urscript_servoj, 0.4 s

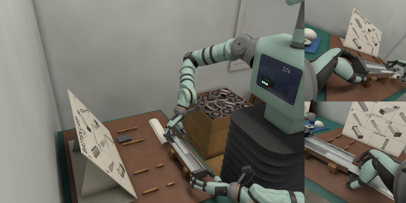R joints 34 63 -61 122 37 -48 100, 403 -142 871, -4 48 -87, 100 6 -2, 28, tips 12 11 91, 13 67 91, 5 37 62. L joints 1 29 -26 104 96 -24 18, 403 73 876, 6 -97 -25, -100 -5 -2, 54, tips 14 -7 104, 17 -73 105, 4 -73 105. Torso joints 300. Base. Camera 768 602 1532, -28 -82 -49, -95 32 0
servoj([0.5890, 1.1001, -1.0596, 2.1305, 0.6497, -0.8339, 1.7494]) # right
rq_move(165) # right
set_thumb([0.012, 0.011, 0.091]) # right
set_index([0.013, 0.067, 0.091]) # right
set_middle([0.005, 0.037, 0.062]) # right
servoj([0.0166, 0.5009, -0.4623, 1.8104, 1.6815, -0.4141, 0.3061]) # left
rq_move(85) # left
set_thumb([0.014, -0.007, 0.104]) # left
set_index([0.017, -0.073, 0.105]) # left
set_middle([0.004, -0.073, 0.105]) # left
set_torso([0.300])
set_base([0.000, 0.000, 0.0000])

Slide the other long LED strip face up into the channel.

servoj([0.5881, 1.1420, -1.0475, 2.1520, 0.6701, -0.8220, 1.7488]) # right
set_thumb([0.012, 0.011, 0.090]) # right
set_index([0.013, 0.068, 0.091]) # right
servoj([0.0167, 0.5015, -0.4626, 1.8106, 1.6815, -0.4146, 0.3073]) # left
rq_move(133) # left
set_thumb([0.014, -0.038, 0.098]) # left
set_index([0.016, -0.053, 0.103]) # left
set_middle([0.004, -0.061, 0.103]) # left
